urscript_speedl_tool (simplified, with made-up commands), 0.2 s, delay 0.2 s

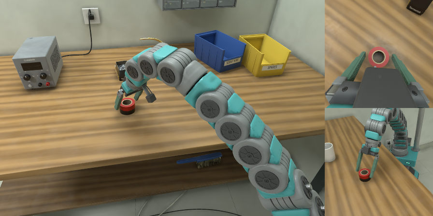R -137 529 723, -33 87 38, 75 0 66, 80. Camera 1328, 0 61 79, 100 0 0

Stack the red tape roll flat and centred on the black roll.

speedl(in_tool([-0.007, 0.001, -0.104, 0.00, 0.00, 0.00]), a=5)
rq_move(0)
